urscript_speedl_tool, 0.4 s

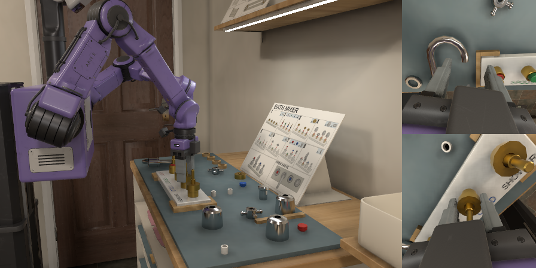R -52 324 1080, 0 100 0, -45 0 -89, 40. L -64 271 1330, 0 100 0, 7 0 -100, 60. Base. Camera 395, 0 17 98, 100 1 0

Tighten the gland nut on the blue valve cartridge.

speedl(in_tool([0.000, 0.000, -0.002, 0.00, 0.00, 0.01]), a=5) # right
rq_move(116) # right
speedl(in_tool([0.080, 0.041, 0.015, 0.00, 0.00, 0.00]), a=5) # left
rq_move(93) # left
set_base([0.000, 0.000, 0.000])
